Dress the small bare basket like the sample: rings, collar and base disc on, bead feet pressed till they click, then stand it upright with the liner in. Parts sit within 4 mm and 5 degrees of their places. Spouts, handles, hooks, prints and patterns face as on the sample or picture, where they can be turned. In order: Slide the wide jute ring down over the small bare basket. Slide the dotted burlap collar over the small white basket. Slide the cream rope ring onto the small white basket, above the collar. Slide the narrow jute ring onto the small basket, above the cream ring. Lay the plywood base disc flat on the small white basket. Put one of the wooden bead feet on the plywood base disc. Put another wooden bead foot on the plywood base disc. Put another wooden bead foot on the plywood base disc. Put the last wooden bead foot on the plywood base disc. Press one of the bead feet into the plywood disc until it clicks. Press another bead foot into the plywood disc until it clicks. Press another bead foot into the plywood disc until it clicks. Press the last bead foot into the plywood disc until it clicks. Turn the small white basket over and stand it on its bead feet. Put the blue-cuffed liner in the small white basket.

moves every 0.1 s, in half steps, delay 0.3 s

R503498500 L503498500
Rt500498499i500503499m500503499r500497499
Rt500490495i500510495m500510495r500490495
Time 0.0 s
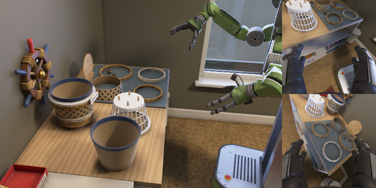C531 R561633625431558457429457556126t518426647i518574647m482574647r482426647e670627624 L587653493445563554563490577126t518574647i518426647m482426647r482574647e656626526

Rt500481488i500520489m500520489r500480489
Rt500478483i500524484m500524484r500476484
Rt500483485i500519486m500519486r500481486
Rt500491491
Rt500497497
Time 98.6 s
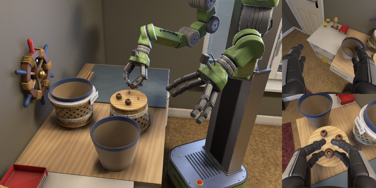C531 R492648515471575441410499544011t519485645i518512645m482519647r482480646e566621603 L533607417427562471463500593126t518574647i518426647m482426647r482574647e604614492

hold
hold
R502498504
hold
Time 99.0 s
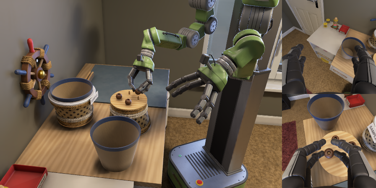C531 R497649507474575439408500538011t519485645i518512645m482519647r482480646e566621599 L533607417427562471463500593126t518574647i518426647m482426647r482574647e604614492

R503502503
R502510504
R503516506e500516500 Le499498499
R503518506
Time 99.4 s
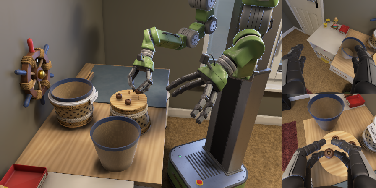C531 R497649507474574438408500538011t519485645i518512645m482519647r482480646e566621599 L533607417427562471463500593126t518574647i518426647m482426647r482574647e604614492

R502518504
R500516503
R500516503
hold
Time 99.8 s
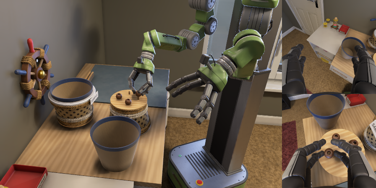C531 R498652507474575438408500538011t519485645i518512645m482519647r482480646e566624600 L533607417427562471463500593126t518574647i518426647m482426647r482574647e604614492

R503502503
hold
hold
R500498503
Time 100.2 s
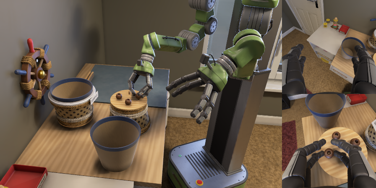C531 R497655508474575438408500538011t519485645i518512645m482519647r482480646e566625600 L533607417427562471463500593126t518574647i518426647m482426647r482574647e604614492

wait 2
R500498506
hold
R500498503
hold
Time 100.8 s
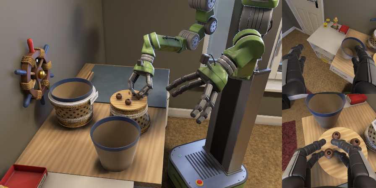C531 R498655508474575438408500538011t519485645i518512645m482519647r482480646e567625600 L533607417427562471463500593126t518574647i518426647m482426647r482574647e604614492

hold
R502496504t500499500i500501500m500494498r500507498
Rt500494501i500507501m500500499r500501499
Rt500486501i500515502m500509500r500492500
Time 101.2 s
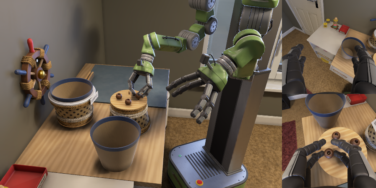C531 R497655508474575438408500538011t519485645i518512645m482519647r482480647e566625600 L533607417427562471463500593126t518574647i518426647m482426647r482574647e604614492

R501500501t500485501i500518502m500512500r500489500
Rt500489500i500513501m500511500r500490500
R500496503t500495500
R500482506500498500500
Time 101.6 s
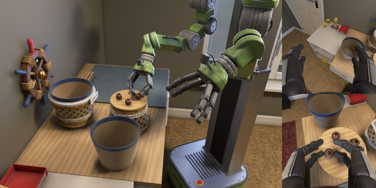C531 R497655508474574438408500538031t519476646i518522646m482524646r482476646e567625600 L533607417427562471463500593126t518574647i518426647m482426647r482574647e604614492

R499472513
R493478540500492500500
R485494570503486500500
R479516589503484500500
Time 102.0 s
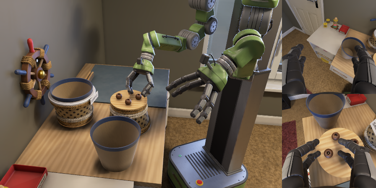C531 R497653508475575438407500538048t519468647i518532647m482532646r482468646e566624600 L532607417427562471463500593126t518574647i518426647m482426647r482574647e604614492

R476534592500484500500
R479548592501484499500
R477550590501484499500
R477552590503482500500
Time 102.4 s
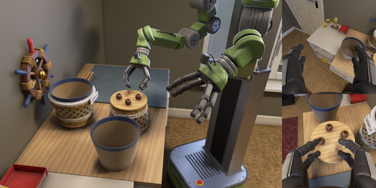C531 R494653522480575437404499529048t519468647i518532647m482532646r482468646e567624605 L533607417427562471463500593126t518574647i518426647m482426647r482574647e604614492

R479552589503482500500
R480550590503484500500
R479550589503484500500
R480548584503484500500
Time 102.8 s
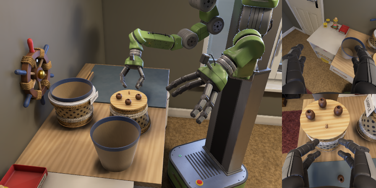C531 R489664541489576436401500516048t519468647i518532647m482532646r482468646e567627610 L533607417427562471463500593126t518574647i518426647m482426647r482574647e604614492

R481544577500486500500
R487532559500490500500
R492520539503494500500
R497508519
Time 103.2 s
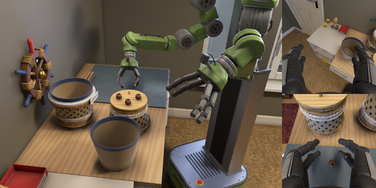C531 R484675559497576436400500504048t519468647i518532647m482532646r482468646e563628613 L533607417427562471463500593126t518574647i518426647m482426647r482574647e604614492

hold
R501500501500500500500
hold
R501502501t500503500i500497500m500497500r500503500
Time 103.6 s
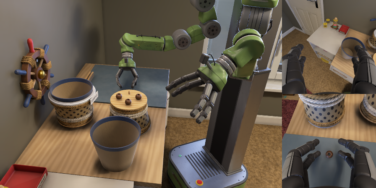C531 R482679566500577436400500501048t519468647i518532647m482532646r482468646e560629614 L532607417427562471463500593126t518574647i518426647m482426647r482574647e604614492

R500512503t500505500i500495500m500495500r500505500
R502526504t500505500i500495500
R502540504t500501500i500498500m500499500r500501500
R503548503t500508498i500488497m500489497r500511497
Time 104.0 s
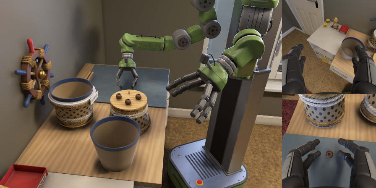C531 R483679566500577436400500500045t519470647i518531647m482531646r482469646e559629614 L532607417427562471463500593126t518574647i518426647m482426647r482574647e604614492

R501542501t500501500i500499500m500498500r500502500
R501528501t500505499i500492498m500493499r500507499
R500512503t500497501i500504501m500503501r500497501
Rm500503501r500497501
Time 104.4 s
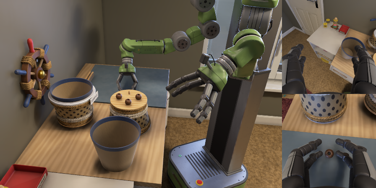C531 R483688566500577436400500500030t519476646i518522646m482524645r482477645e559632614 L532607417427562471463500593126t518574647i518426647m482426647r482574647e604614492

R501498501i500505501
hold
hold
hold
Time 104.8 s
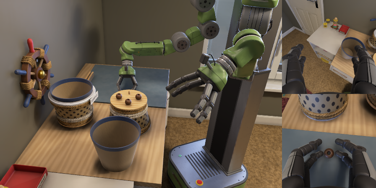C531 R482691567500577436400500500034t519475646i518524646m482525646r482475646e559633614 L532607417427562471463500593126t518574647i518426647m482426647r482574647e604614492

hold
R503500500
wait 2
R501498501
hold
Rt500505500i500495500m500495500r500505500
R501500501t500510500i500490500m500490500r500510500
R501502501t500503499i500495499m500495499r500505499
R501504501t500501500i500499500m500499500r500501500
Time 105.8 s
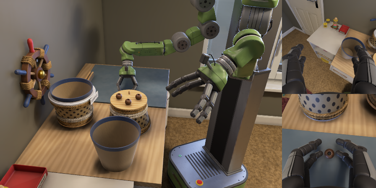C531 R483691566500577436400500500036t519474647i518526646m482526647r482475646e559633614 L532607417427562471463500593126t518574647i518426647m482426647r482574647e604614492

Rt500503500i500497500
R501500501t500504499i500495499m500494498r500506498
Rt500503499m500493498
R501500501
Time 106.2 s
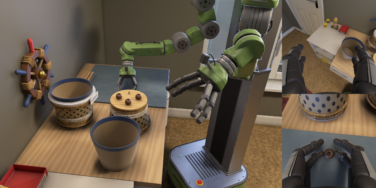C531 R483691566500577436400500500024t519480646i518520646m482522647r482479647e559633614 L533607417427562471463500593126t518574647i518426647m482426647r482574647e604614492

R501494501r500506499
R501482501
R503460494499502501500
R502438483499506501500
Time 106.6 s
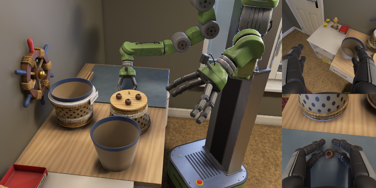C531 R483691566500577436400500500015t519484645i518515645m482521646r482479646e559633614 L532607417427562471463500593126t518574647i518426647m482426647r482574647e604614492

R503420470500510500500
R505412459499512499500
R506410449499514499500
R507412442500514500500
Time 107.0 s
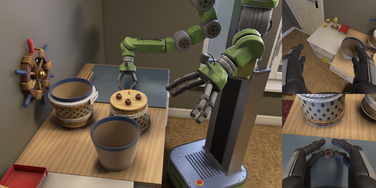C531 R483682564497577436400499504015t519484645i518515645m482521646r482479647e561631614 L532607417427562471463500593126t518574647i518426647m482426647r482574647e604614492

R507418436500516500500
R508426429499518499500
R508436420497518500500
R508448410499518501500
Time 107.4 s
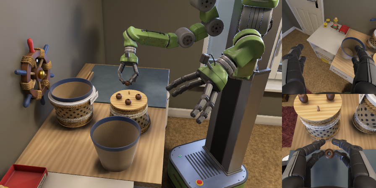C531 R484663552491577437401500514015t519484645i518515645m482521646r482479647e563626612 L533607417427562471463500593126t518574647i518426647m482426647r482574647e604614492

R508462408500518500500
R510474409499516499500
R508486423497512500500
R506494446499508501500
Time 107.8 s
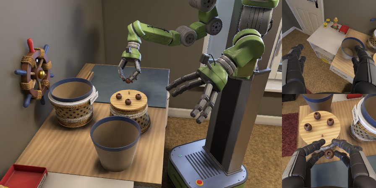C531 R485651534482577438404500527015t519484645i518515645m482521646r482479647e563622608 L533607417427562471463500593126t518574647i518426647m482426647r482574647e604614492

R504498471499506501500
hold
hold
hold
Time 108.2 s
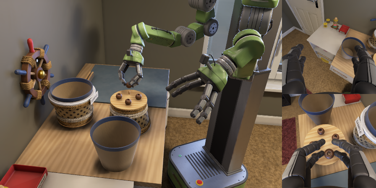C531 R486649519478577440406500535015t519484645i518515645m482521646r482479647e561620601 L532607417427562471463500593126t518574647i518426647m482426647r482574647e604614492

hold
hold
hold
R500510500
R501520499e497514497 Le499498499
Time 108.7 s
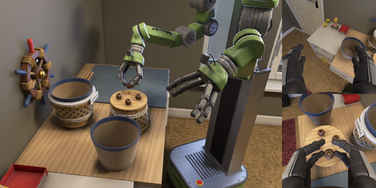C531 R487649519477576440407500536015t519484645i518515645m482521646r482479647e561620601 L533607417427562471463500593126t518574647i518426647m482426647r482574647e604614492

R501522501
R500518503
R500518503
R503518503
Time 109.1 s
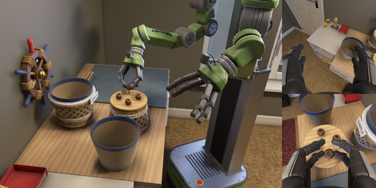C531 R486651518477576440407500536015t519484645i518515645m482521646r482479647e561621601 L533607417427562471463500593126t518574647i518426647m482426647r482574647e604614492

R503510503
hold
hold
hold
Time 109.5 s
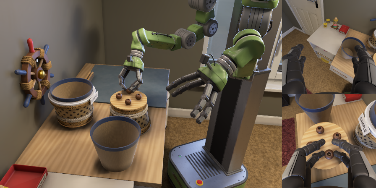C531 R486655518477576440407500536015t519484645i518515645m482519646r482481646e562623601 L533607417427562471463500593126t518574647i518426647m482426647r482574647e604614492

R500496503t500498500i500503500m500499499r500501499
R500498503t500493501i500508501m500504500r500497500
Rt500491501i500511501m500507500r500493500
Rt500493501m500506501
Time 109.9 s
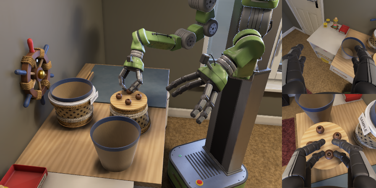C531 R486655518477576440407500536015t519484645i518515645m482519646r482481646e562624601 L533607417427562471463500593126t518574647i518426647m482426647r482574647e604614492

R503494503i500505501
R502484504
R502474504
R502468504
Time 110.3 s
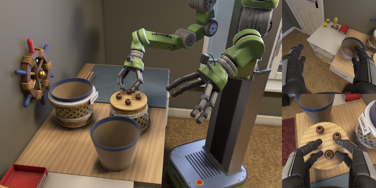C531 R486655518477576440407500536034t519475647i518525646m482525646r482475646e562623601 L533607417427562471463500593126t518574647i518426647m482426647r482574647e604614492

R502470504501498499500
R502480504
R502492504500500500500
hold
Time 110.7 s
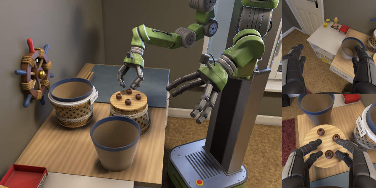C531 R486650519477576440407500536036t519474647i518526647m482526647r482474646e561622601 L533607417427562471463500593126t518574647i518426647m482426647r482574647e604614492

hold
R501500501t500503500i500497500m500497500r500502500
R501502501t500505500i500495500m500495500r500505500
R500504503t500505500i500495500m500495500
R502504504t500505500i500495500m500495500r500505500
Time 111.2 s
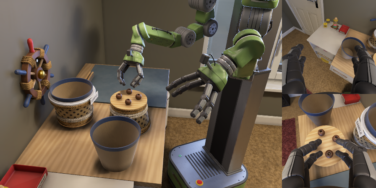C531 R486648519477577440407500536036t519474647i518526647m482525647r482474646e561621601 L533607417427562471463500593126t518574647i518426647m482426647r482574647e604614492

Rt500505500i500495500m500495500r500505500
R503502503t500505500i500495500m500495500r500505500
R501504501t500505500i500495500m500495500r500505500
Rt500505500i500495500m500495500r500505500
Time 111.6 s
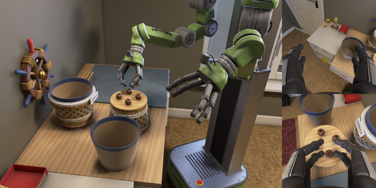C531 R486649519477577440407500536023t519481647i518520647m482520647r482480646e561621601 L532607417427562471463500593126t518574647i518426647m482426647r482574647e604614492

R500502503t500505500i500495500m500495500r500505500
R502502504t500505500i500495500m500495500r500505500
R502504504t500505500i500495500m500495500r500505500
Rt500505500i500494500m500495500r500505500
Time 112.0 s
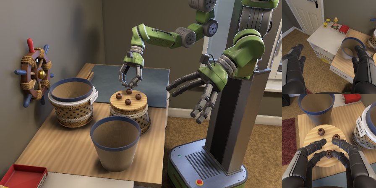C531 R486650519477577440407500536011t519488647i518514647m482514647r482485647e561621601 L533607417427562471463500593126t518574647i518426647m482426647r482574647e604614492

R501502501t500504500i500494500m500495500r500505500
R501504501t500503500i500495500m500495500r500505500
R500510503t500503499i500495498m500496499r500504499
R502518504t500505498i500493497m500494497r500506497
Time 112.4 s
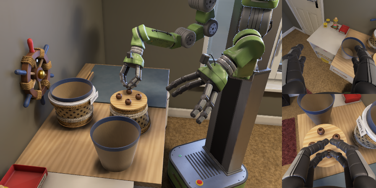C531 R486651519477577440407500536000t519494647i518508647m482508647r482491647e561622601 L533607417427562471463500593126t518574647i518426647m482426647r482574647e604614492

R502528504
R502538504t500505498i500493497m500494498
R500538506t500505498
hold
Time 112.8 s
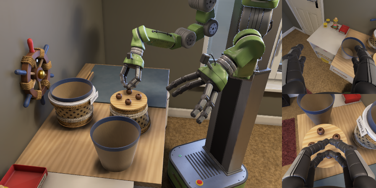C531 R487652519477576439407500536000t519494647i518507647m482506646r482493646e561622601 L533607417427562471463500593126t518574647i518426647m482426647r482574647e604614492

Ri500494497m500496498
Rt500504498r500504500
R500532506
R499510507r500503500
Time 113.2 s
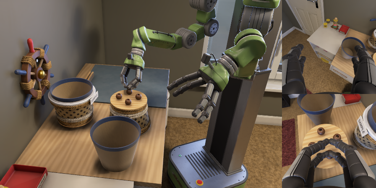C531 R487652518476575439407500536000t519495647i518507647m482505646r482494645e562623601 L533607417427561471463500593126t518574647i518426647m482426647r482574647e604614492

R496488504m500496499
R487474494t500503498
R475468477i500495497
R458482460m500496498
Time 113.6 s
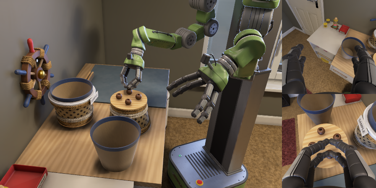C531 R487652519477576440407500536000t519495647i518507647m482506646r482493645e561623601 L533607417427562471463500593126t518574647i518426647m482426647r482574647e604614492

R448498450i500495498
R459516462
R476532481i500495498
R493540496
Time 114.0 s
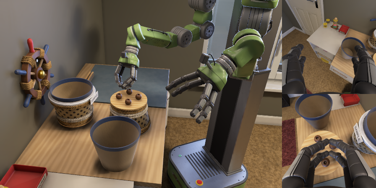C531 R480648512478577440406500535000t519495646i518507646m482506646r482493646e555619596 L533607417427562471463500593126t518574647i518426647m482426647r482574647e604614492

R500536503
R503536506
Rm500496499r500502500
Rt500502498
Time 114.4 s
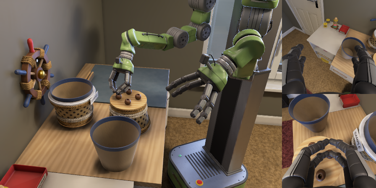C531 R475652507477576439407500536000t519495646i518507647m482506646r482494645e550619592 L533607417427562471463500593126t518574647i518426647m482426647r482574647e604614492

Rm500497499
R500530506i500496498r500501501
R500510506t500503499
R502486504
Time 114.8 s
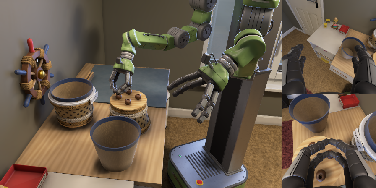C531 R475653507476576439407500536000t519494646i518507646m482506646r482494644e550619591 L533607417427561471463500593126t518574647i518426647m482426647r482574647e604614492

R512474492
R526468478
R548482459r500502499
R556498448
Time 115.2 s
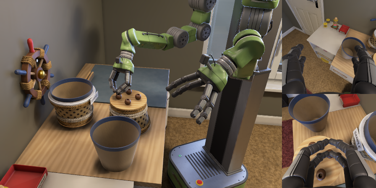C531 R475651507477577440407500536000t519494646i518507646m482507646r482493645e550618591 L532607417427562471463500593126t518574647i518426647m482426647r482574647e604614492

R543516458
R522532479
R507540495t500502499
R500538503
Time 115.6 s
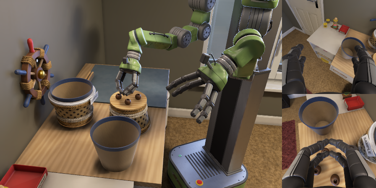C531 R484649498477577440407500536000t519494646i518507646m482507646r482493645e553617588 L533607417427561471463500593126t518574647i518426647m482426647r482574647e604614492

R500536506
R500534506
hold
hold
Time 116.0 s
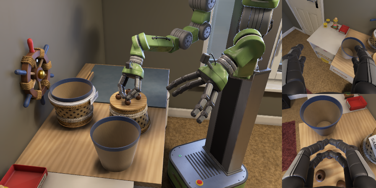C531 R486653496476575439407500536000t519494646i518507646m482506645r482494644e554619588 L533607417427561471463500593126t518574647i518426647m482426647r482574647e604614492

R500510506
R502486507r500501501
R512472516m500498499
R527466530
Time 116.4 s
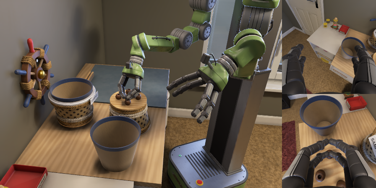C531 R486653496476576439407500536000t519494646i518507646m482506645r482494644e554619588 L533607417427561471463500593126t518574647i518426647m482426647r482574647e604614492

R550482549r500502499
R562498556
R547518543
R522532523m500497499
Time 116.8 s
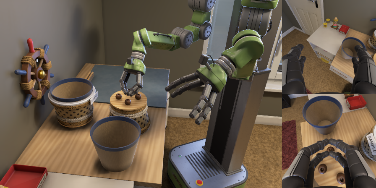C531 R489648500477577440407500536000t519494646i518507646m482506645r482493645e556618590 L532607417427562471463500593126t518574647i518426647m482426647r482574647e604614492

R506542508
R500540503
R502536504
hold
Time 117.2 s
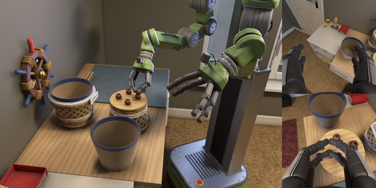C531 R497652507477576439407500536000t519494646i518507646m482506645r482493645e564621598 L533607417427562471463500593126t518574647i518426647m482426647r482574647e604614492

R502534504m500498500
Rm500498500
R502528504t500501499i500497499m500499500r500500501
R502504504t500488503i500511503m500513504r500486505
R502478504t500462504i500537504m500539506r500461506
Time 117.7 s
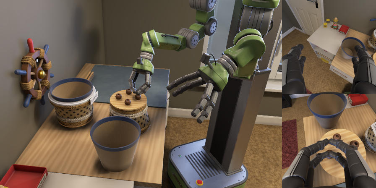C531 R497653507476575439407500536000t519494646i518507646m482506644r482494644e565622599 L533607417427561471463500593126t518574647i518426647m482426647r482574647e604614492

R500464503t500449501i500552501m500556503r500444503
R500460503500500500500t500460497i500543497m500546498r500456498
R502472504503502500500i500524496m500524496
R499480504506504497500m500508497r500492498
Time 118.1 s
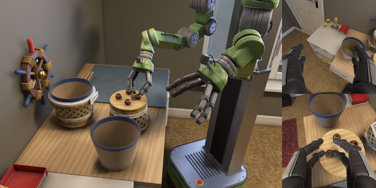C531 R497650507477577440407500536044t519468650i518528651m482529650r482471650e565621598 L532607417427562471463500593126t518574647i518426647m482426647r482574647e604614492

R493490505514510491500t500499499i500503499
R487496502518514486500m500500499
R485498502522516485500i500499500m500499500r500501500
R485500505525518485500i500499500
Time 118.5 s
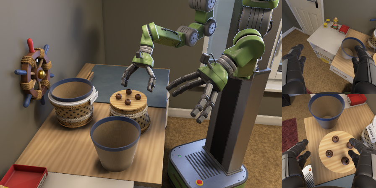C531 R497645508477579443407501538106t519439647i518561647m482562647r482438647e563618597 L533607417427562471463500593126t518574647i518426647m482426647r482574647e604614492

R486500506526518483500
R487500505525518482500m500499500
R486502504523518483500t500501501m500499500r500501500
R485504505525518485500
